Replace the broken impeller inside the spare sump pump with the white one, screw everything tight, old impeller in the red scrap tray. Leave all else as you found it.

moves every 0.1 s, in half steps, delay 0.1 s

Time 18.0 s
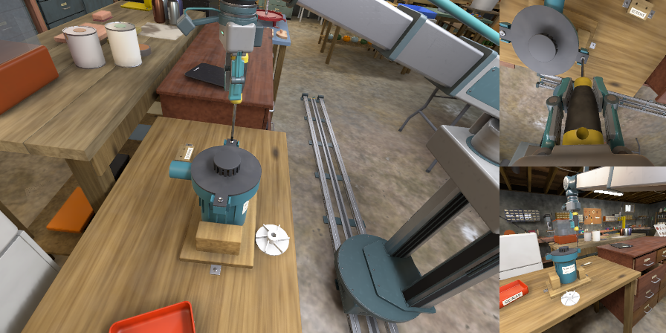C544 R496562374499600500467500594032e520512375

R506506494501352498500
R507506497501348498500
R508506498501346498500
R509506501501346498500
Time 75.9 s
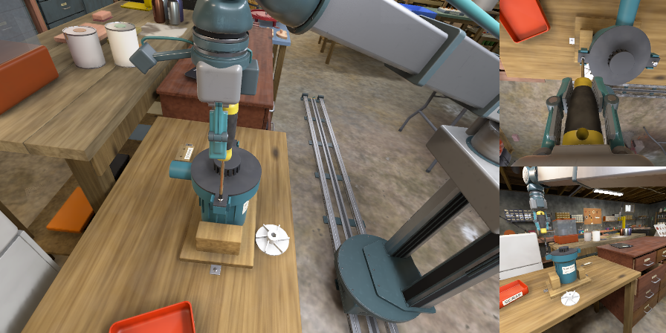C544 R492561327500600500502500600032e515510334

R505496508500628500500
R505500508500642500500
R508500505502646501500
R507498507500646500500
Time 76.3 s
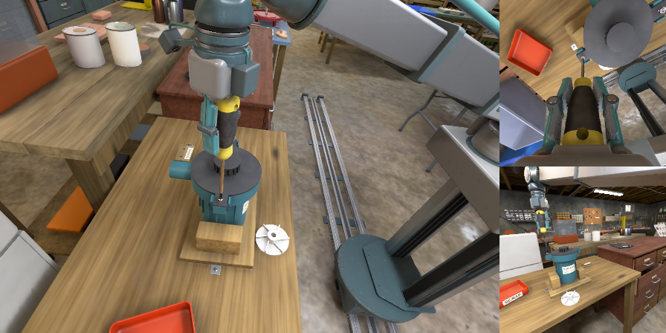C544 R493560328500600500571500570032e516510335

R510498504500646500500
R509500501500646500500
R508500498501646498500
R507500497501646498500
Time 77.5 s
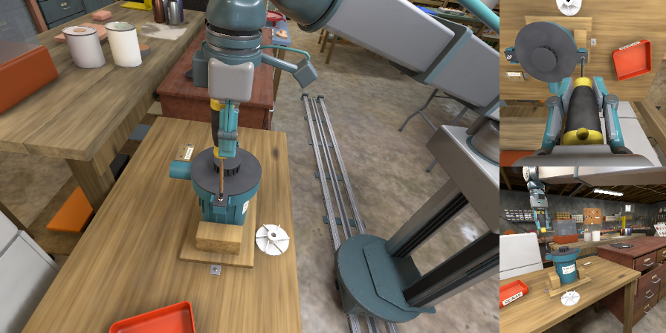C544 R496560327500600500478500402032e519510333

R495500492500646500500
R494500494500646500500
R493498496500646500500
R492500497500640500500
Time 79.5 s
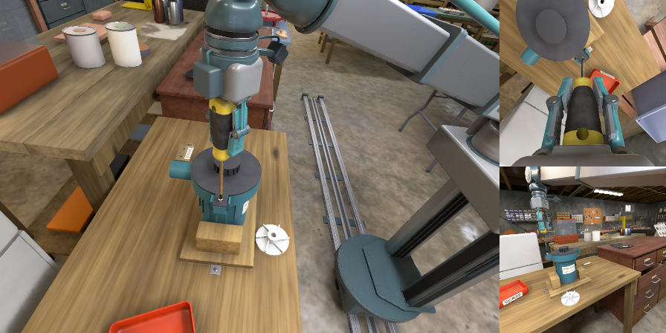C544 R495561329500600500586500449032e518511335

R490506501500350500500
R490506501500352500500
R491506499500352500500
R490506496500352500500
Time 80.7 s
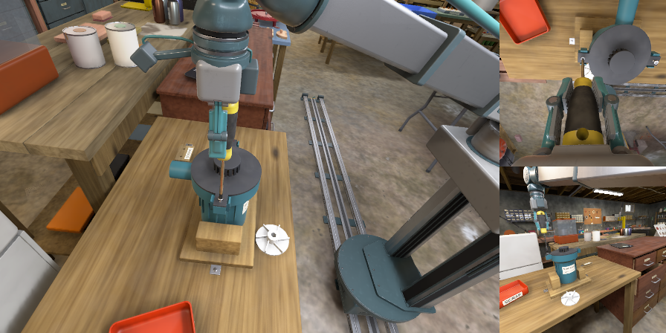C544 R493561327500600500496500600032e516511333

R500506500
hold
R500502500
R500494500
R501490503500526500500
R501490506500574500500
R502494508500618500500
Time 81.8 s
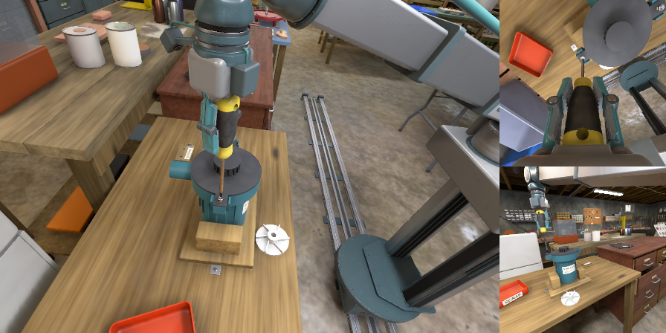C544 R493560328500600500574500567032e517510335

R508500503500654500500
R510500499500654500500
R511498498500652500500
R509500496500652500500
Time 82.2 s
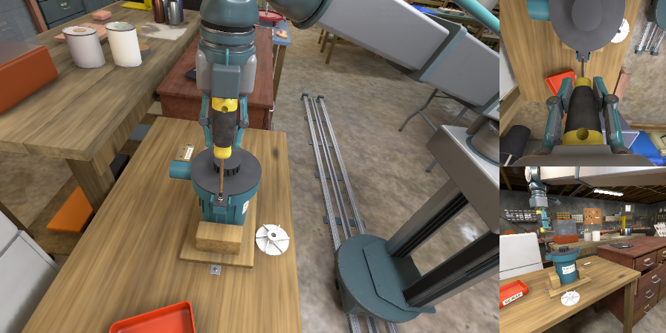C544 R495560329500600500599500484032e518510335

R508500495500652500500
R507500493500654500500
R505500492500654500500
R503502492500626500500
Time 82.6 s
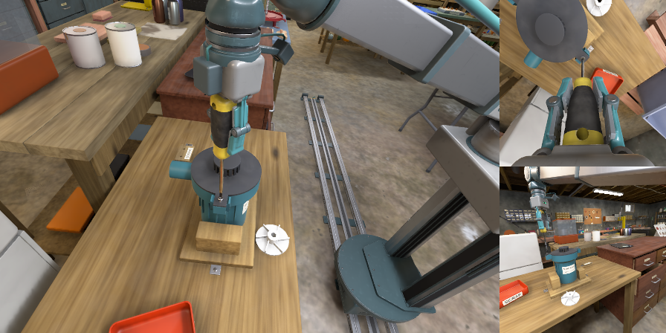C544 R496560328500600500549500413032e519510334

R499510497498578499500
R497514501498508499500
R498510503500436500500
R498506506500384500500
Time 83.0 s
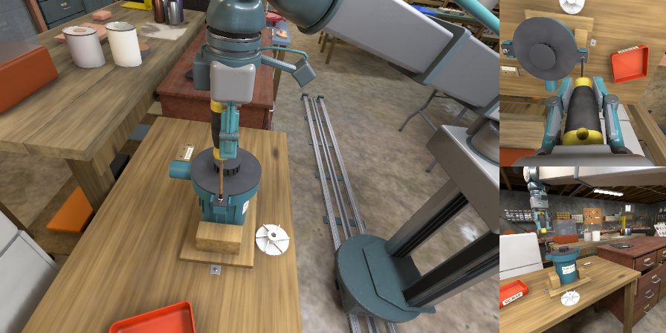C544 R496561327500600500513500401032e519511334

R495506508500356500500
R495506508500346500500
R491506506500344500500
R491506504500344500500
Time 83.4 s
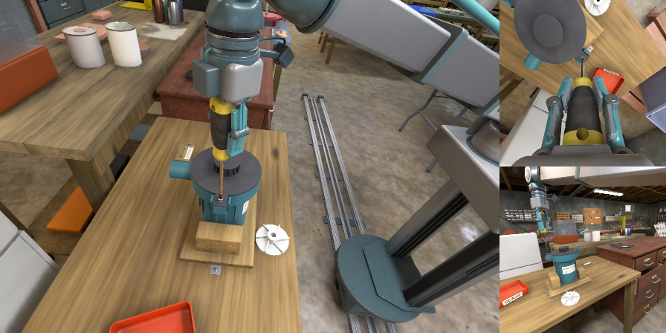C544 R495561328500600499580500441032e518511335

R490506501500344500500
R491506499500344500500
R490506496500344500500
R492506495500344500500
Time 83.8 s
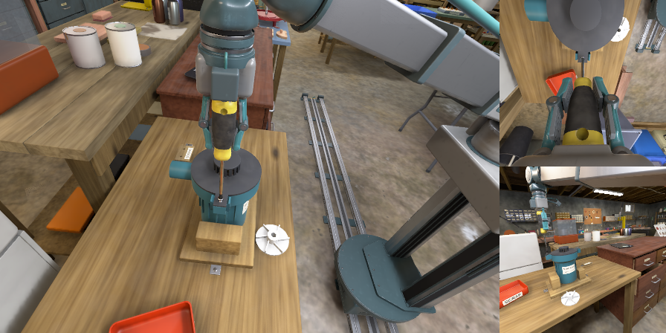C544 R494561329500600500597500526032e517511335

R493506493500344500500
R495506492500344500500
R496506491500346500500
R498506492500372500500
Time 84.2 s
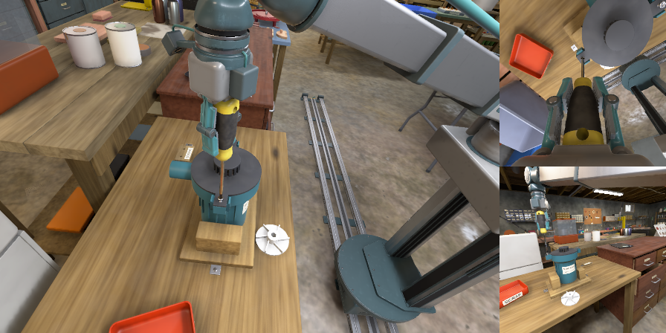C544 R493561328500600500550500587032e516511334

R500506496500420500500
hold
R499506502498488499500
hold
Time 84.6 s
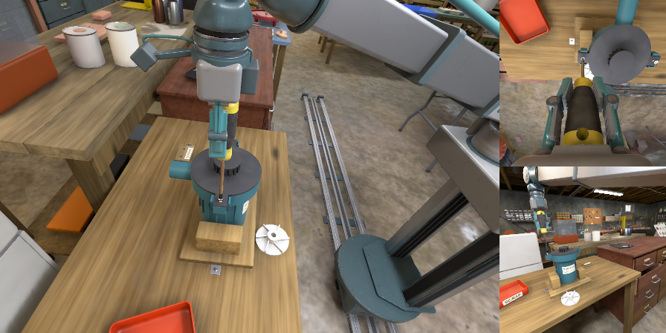C544 R493561327500600500496500600032e516511333

hold
R500498500
R503492499502506501500
R502490501502548501500
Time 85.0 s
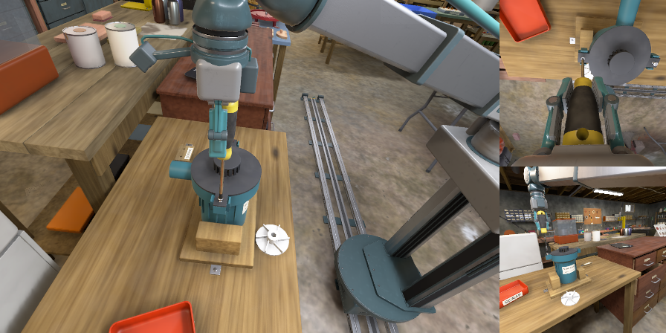C544 R492561327500600499495501600032e515511334

R503492507500596500500
R503496507500634500500
R505500508500648500500
R504500505501652498500
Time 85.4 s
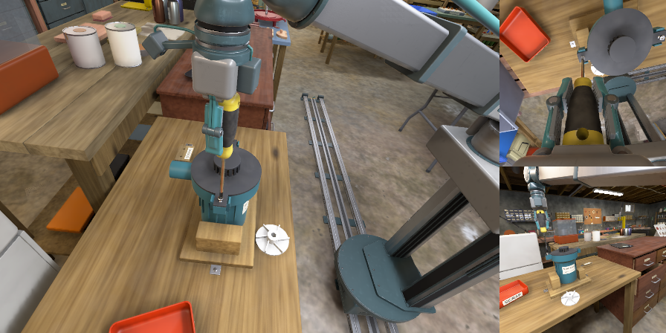C544 R493560328500600500548500588032e516510334

R508498505500652500500
R508498505500654500500
R510500504500654500500
R510500499500654500500
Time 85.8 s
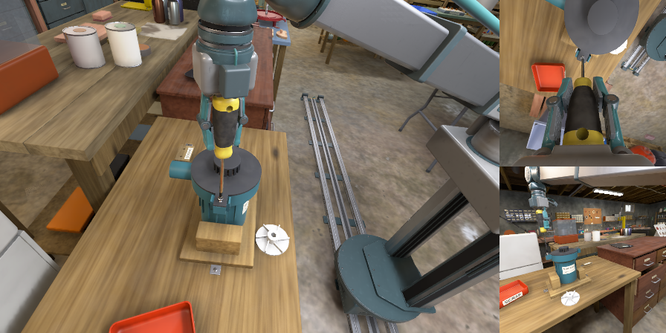C544 R494560329500600500596500529032e517510335

R509500496500652500500
R509500494500652500500
R507498493500654500500
R505500492500654500500
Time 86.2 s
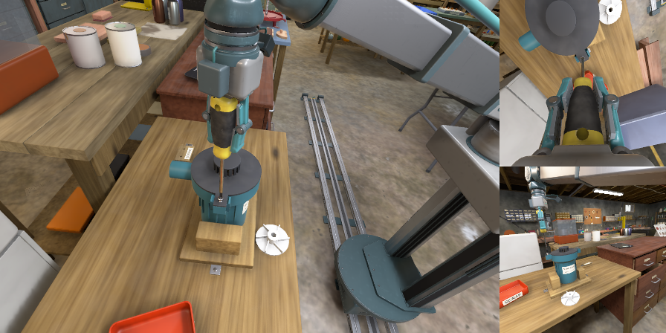C544 R496560328500600500575500434032e519510334

R503500492500646500500
R502508497498604499500
R500512500498548499500
R498512503498468499500
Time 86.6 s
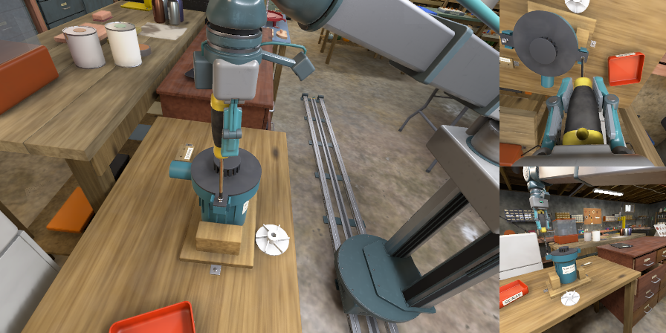C544 R496561327500600500510500400032e519511334

R498508506500406500500
R496506507500366500500
R495506508500350500500
R493506507500346500500
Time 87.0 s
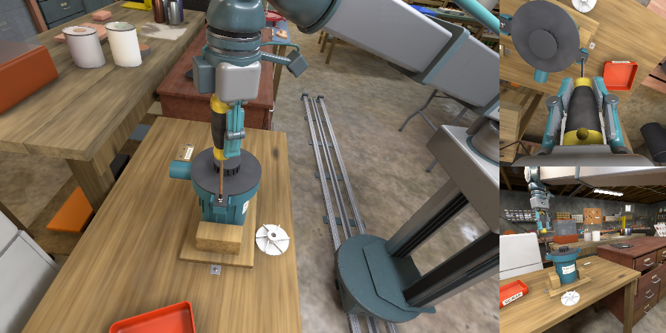C544 R496561328500600499556500417032e519511335

R491506504500344500500
R493506500502344501500
R491506499502344501500
R489506498500344500500
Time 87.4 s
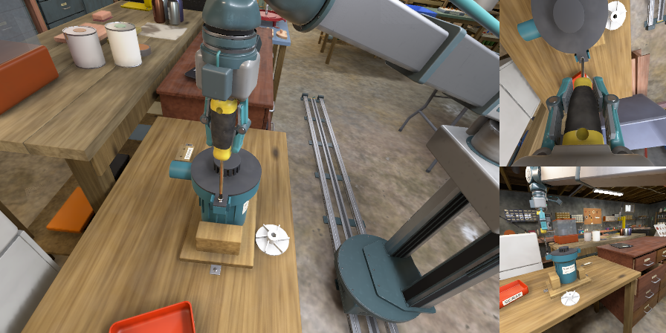C544 R494561329500600500600500492032e518511335

R492506497500344500500
R493506496500344500500
R493506493500344500500
R495506492500344500500
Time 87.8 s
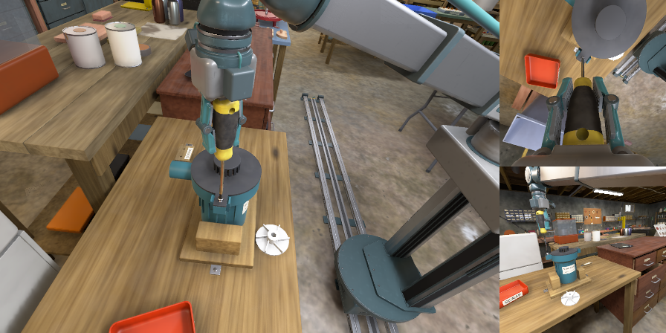C544 R493561328500600500568500573032e516511335

R496506491500352500500
R499506494500394500500
hold
hold
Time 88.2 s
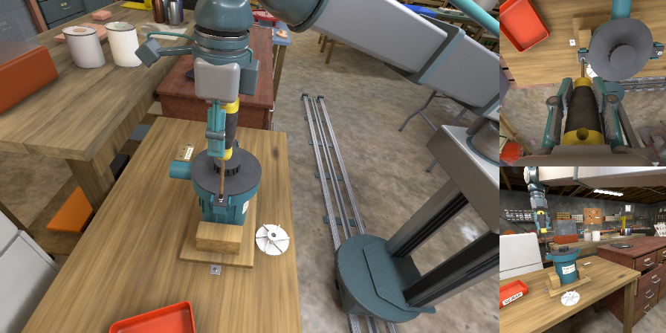C544 R493561327500600500499500600032e516511334

hold
hold
R500488500
R498470503502500501500
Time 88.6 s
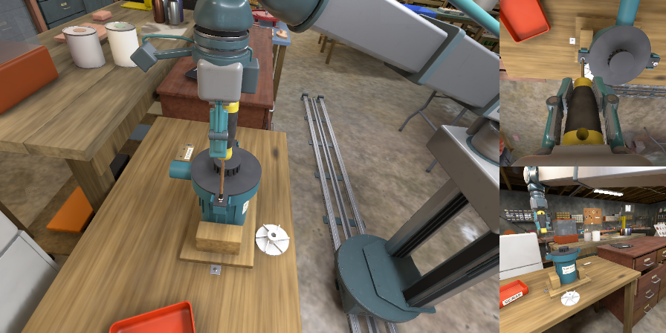C544 R493561327500600500495500600032e516511334

R487446525504508505500
R473432549510520511500
R459430583514532519500
R455440604520540525500
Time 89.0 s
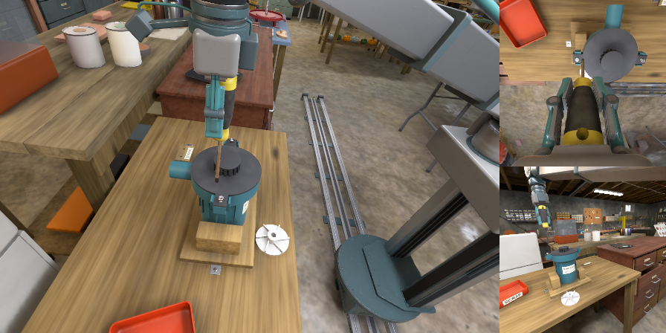C544 R489551334495600504505496600032e515502337

R466476623521542530500
R483514631523542534500
R497552631523540534500
R510574625523538534500
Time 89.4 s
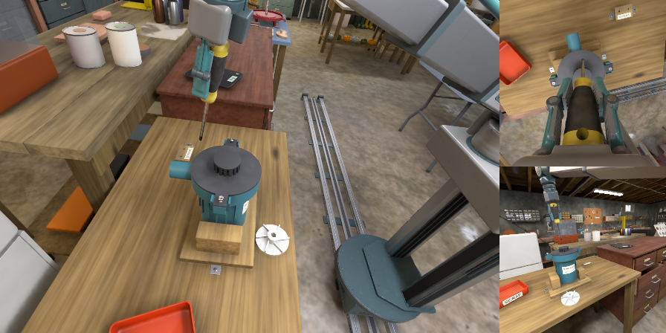C544 R485551355480596520531487594032e519504349

R517586618522536533500
R524592615520532532500
R525594613518532531500
R528598608518530531500
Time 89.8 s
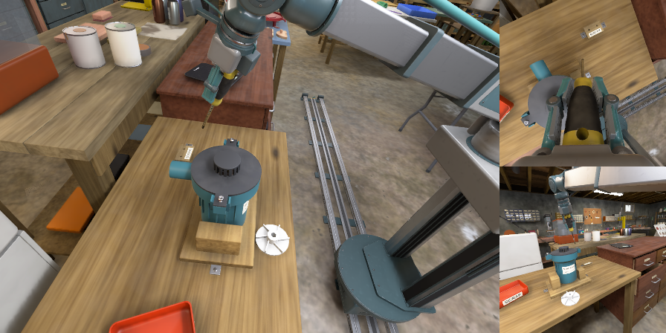C544 R488565375468588536552484584032e530521358

R532602606518528531500
R530602602518526528500
R532602601518520528500
R532602601515516529500
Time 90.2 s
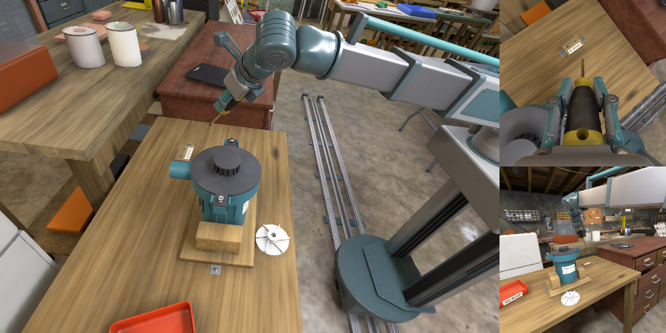C544 R493583393461577550567486573032e539542367

R534602600513512527500
R534602600512510526500
R532604599513506525500
R532602599511504524500
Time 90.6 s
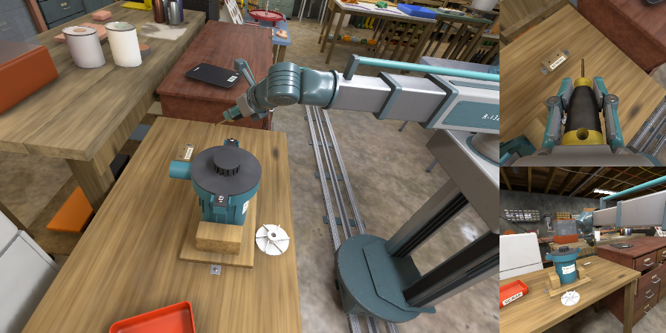C544 R498600410453566559573492568032e550562378

R531602596511502524500
R530600595508502521500
R528596579505500518500
R526590559503498514500
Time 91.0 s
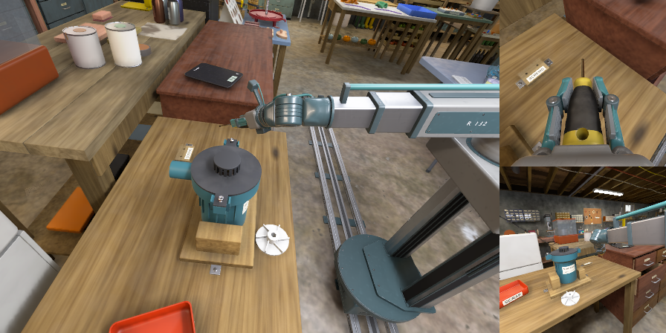C544 R503617426446556563575498567032e559581389

R521578530502498508500
R517568511
R514560493
R516560482
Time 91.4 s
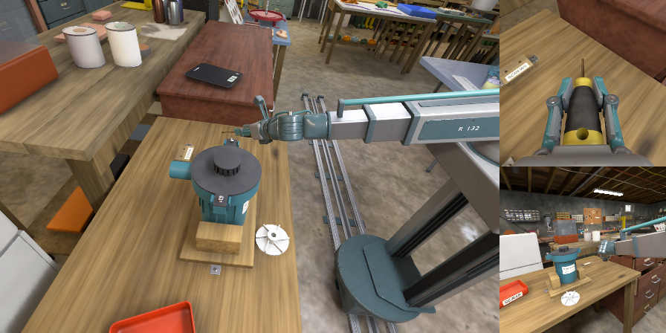C544 R506630430443553563574500567032e563593392

R521562475
R523564475
R521564478
R519556481
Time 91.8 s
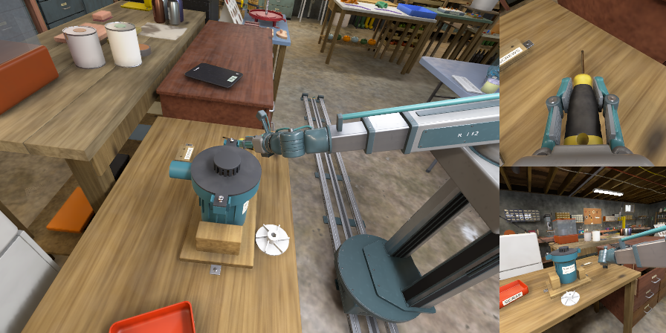C544 R510640426442552563574500567032e566603389

R514546485
R510540488
R504526493
hold
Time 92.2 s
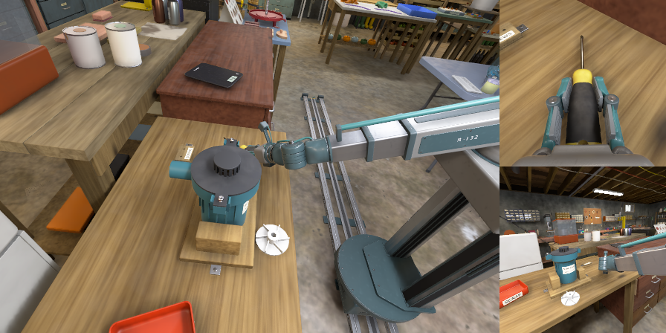C544 R512646424442552563574500567032e568607387

hold
hold
hold
R500504500498500499513
hold
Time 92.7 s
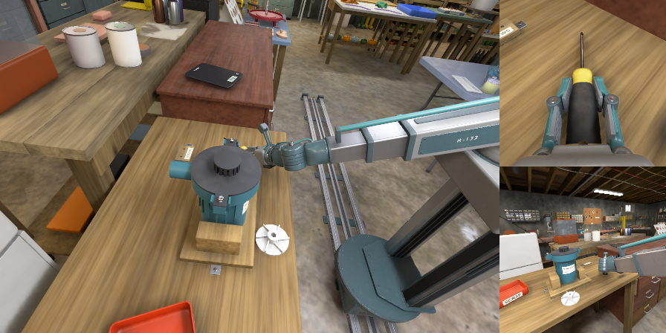C544 R512647424443552563574500567032e568608387

hold
hold
hold
hold
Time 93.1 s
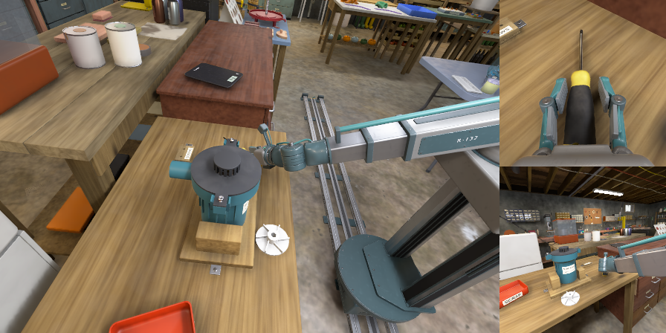C544 R512648424443553563574500567046e567609387

hold
hold
hold
R505482496
R508462491500502500500
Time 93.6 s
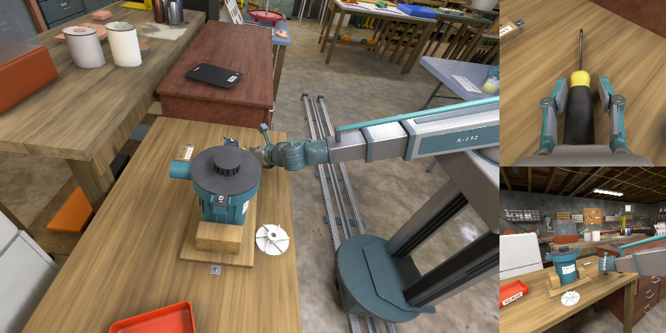C544 R512648424443553563574500567046e568608387

R512432481495506504500
R512410474487516509500
R504400464470534521500
R495402456455554530500
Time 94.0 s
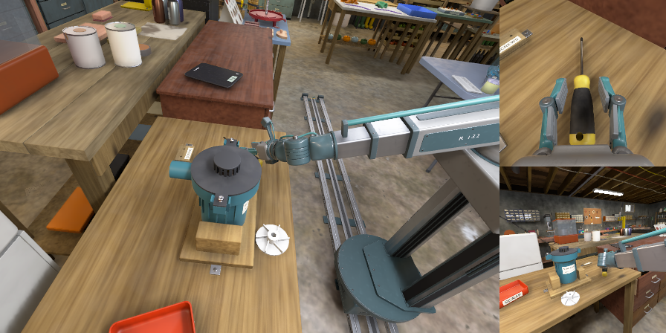C544 R514636421445554564578505563046e568596383

R486410451443566537500
R484418451439572539500
R482422450439574539500
R482424450439578537500
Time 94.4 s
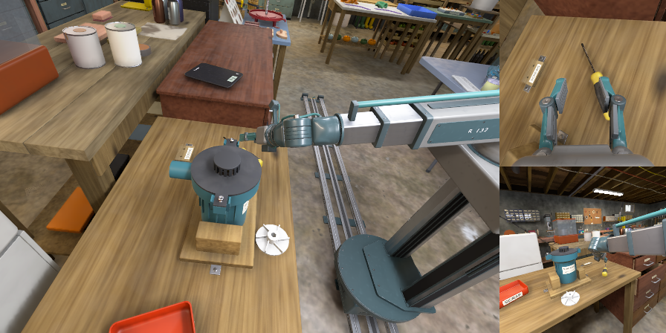C544 R512621413456564563589538523046e560578377

R480422449441578533500
R480420447440580531500
R481416445443582525500
R480412442443586518500
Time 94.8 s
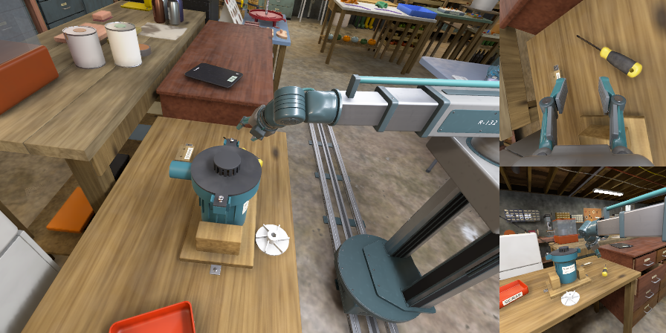C544 R508607404470578555577554466046e549560374

R478412441445588512500
R477414440444588509500
R476416437445588508500
R474418436445590508500
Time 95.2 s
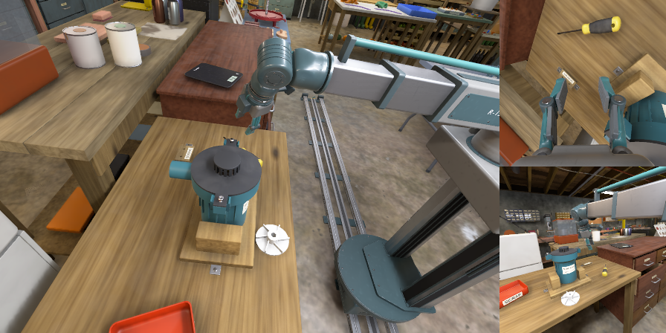C544 R505594395485590540548542423046e539545373

R473424431446590506500
R471436427447588504500
R471478430456574498500
R476520437465556495500
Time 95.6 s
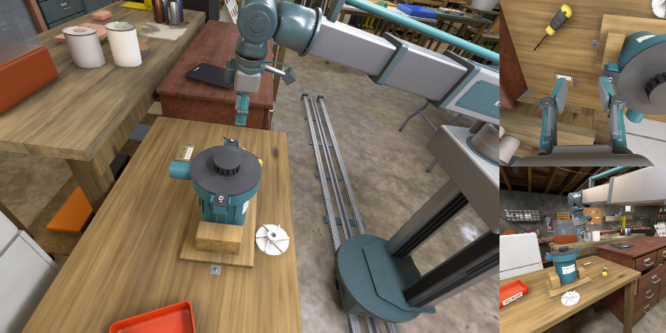C544 R500580382496599511493511401046e526528376

R484548459480534494500
R492550479
R499534494
hold
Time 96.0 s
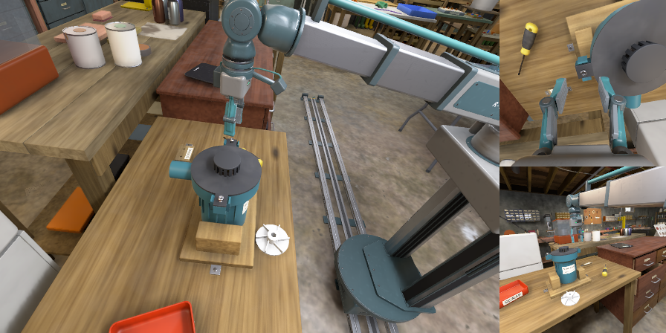C544 R497586375500600500474500404046e522533376

hold
hold
hold
R500514500500500500476
R500528500
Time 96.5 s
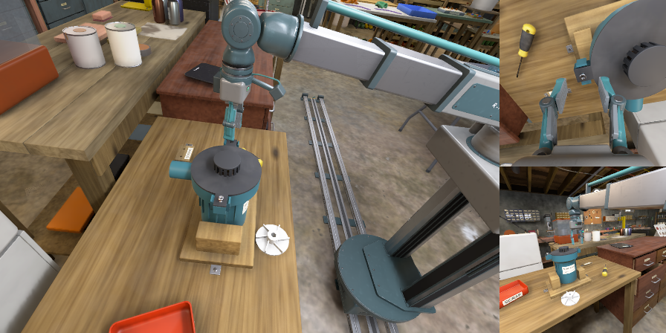C544 R497588375500600500473500404046e522535376

R500534500
R500530500
R500518500
R500510500
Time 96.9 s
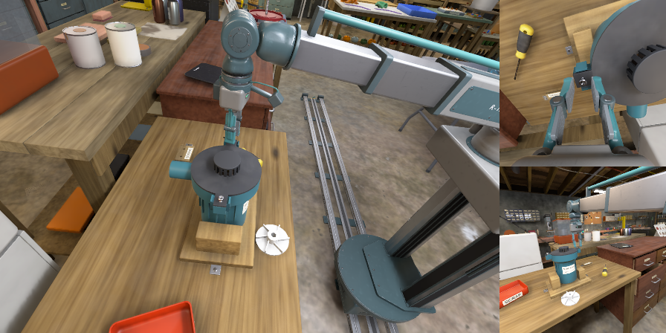C544 R497593375500600500473500404022e522539376

hold
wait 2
R500500500500500500485
hold
hold
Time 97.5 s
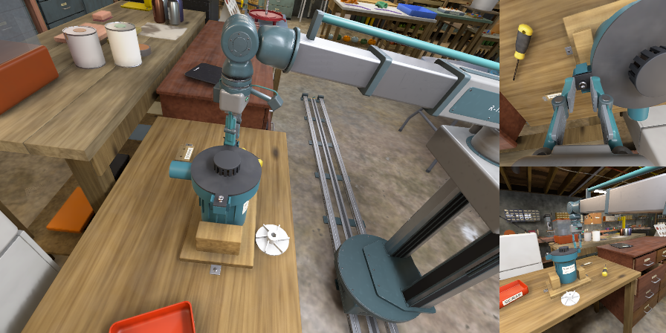C544 R497594375500600500473500404022e522540376

hold
hold
hold
hold
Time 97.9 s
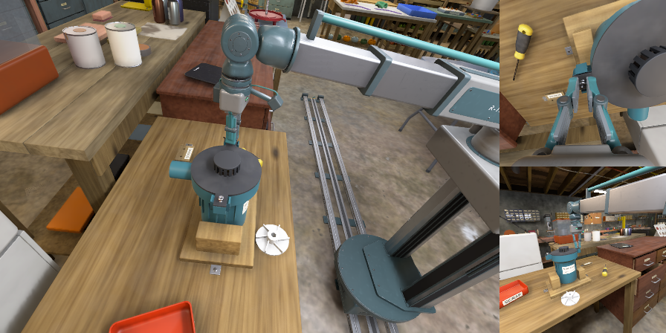C544 R497594375500600500473500404011e522540376

R500500500500500500504
hold
hold
hold
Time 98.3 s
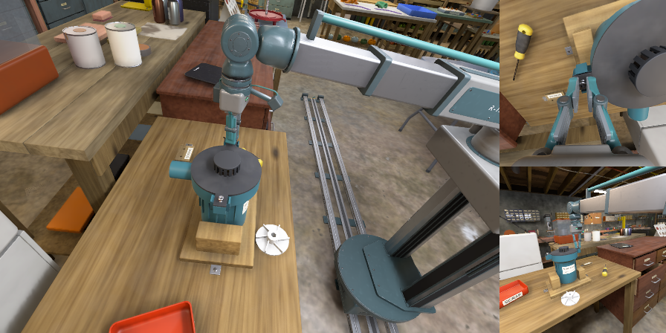C544 R497594375500600500473500404011e522540376

hold
R500498500500480500500
R500498500500460500500
R500496500500446500500
R500492500500444500500
R500478500500460500500
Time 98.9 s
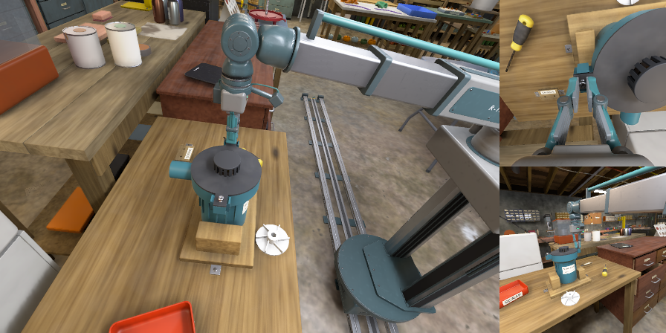C544 R497593375500600500495500400011e522539376

R499464502500482500500
R485452512500510500500
R469456526500536500500
R445490548500564500500
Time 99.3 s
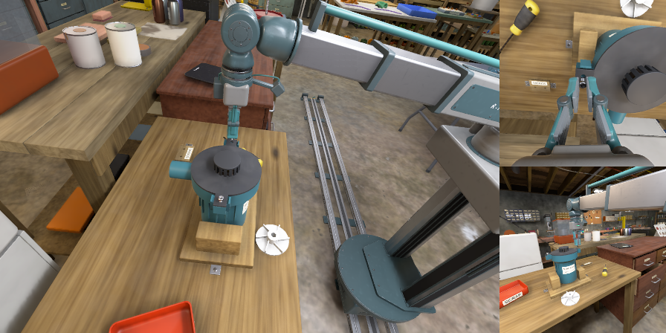C544 R496587376500600500504500400011e520533377

R426528564500588500500
R415560574500604500500
R412574574500608500500
R415578574500610500500
